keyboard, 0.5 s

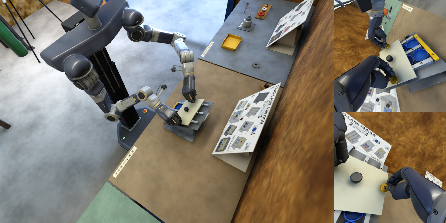R -25 865 468, 42 86 -28, 60 -49 -63, 0, tips 16 54 117, 23 56 125, 5 51 121, -10 43 56, -22 42 51. L 67 860 616, 42 86 -29, 43 9 90, 0, tips 6 -53 117, 22 -54 124, 6 -57 126, -10 -43 56, -22 -41 51. Base. Camera 1008, -8 84 53, 100 10 0

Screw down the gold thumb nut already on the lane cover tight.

R> thumb -1 1 0 index 0 -1 0 L> thumb 0 -1 0 index -1 1 0 middle 0 2 0
